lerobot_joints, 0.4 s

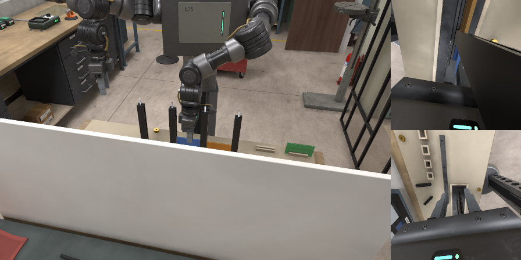R joints 131 56 -125 128 -77 17 67, 409 -380 1184, 0 0 -100, -100 0 0, 40. L joints 93 -14 -120 87 -60 -2 88, 458 -65 976, 10 -2 -99, 97 -24 10, 6. Torso joints 886. Base. Camera 1350 -84 1722, -79 3 -62, 3 100 1
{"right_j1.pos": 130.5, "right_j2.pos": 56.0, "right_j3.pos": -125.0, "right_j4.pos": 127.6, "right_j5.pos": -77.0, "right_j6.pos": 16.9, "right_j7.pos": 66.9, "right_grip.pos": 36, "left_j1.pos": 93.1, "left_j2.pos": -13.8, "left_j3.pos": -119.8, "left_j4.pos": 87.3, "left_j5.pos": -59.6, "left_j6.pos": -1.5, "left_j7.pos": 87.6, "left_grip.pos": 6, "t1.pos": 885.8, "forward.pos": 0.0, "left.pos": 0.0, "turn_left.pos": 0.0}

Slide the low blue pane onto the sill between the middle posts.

{"right_j1.pos": 130.6, "right_j2.pos": 55.9, "right_j3.pos": -125.0, "right_j4.pos": 127.4, "right_j5.pos": -77.1, "right_j6.pos": 17.1, "right_j7.pos": 66.7, "right_grip.pos": 36, "left_j1.pos": 92.3, "left_j2.pos": -13.4, "left_j3.pos": -119.3, "left_j4.pos": 87.4, "left_j5.pos": -60.0, "left_j6.pos": -3.5, "left_j7.pos": 87.3, "left_grip.pos": 0, "t1.pos": 884.8, "forward.pos": 0.0, "left.pos": 0.0, "turn_left.pos": 0.0}
